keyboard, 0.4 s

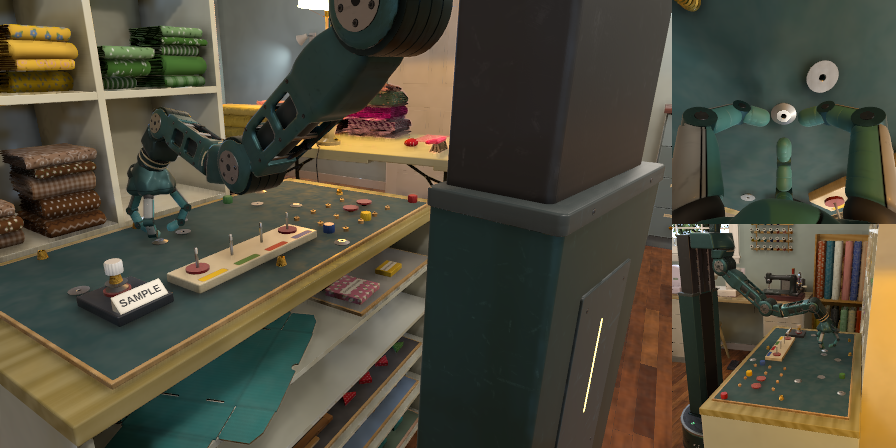R -386 336 947, 1 100 -1, 93 -1 -37, 37, tips 0 -27 136, 23 13 136, -23 13 136. Base. Camera 1145, 0 32 95, 100 1 0

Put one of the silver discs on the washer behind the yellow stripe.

> a1 f9 w1
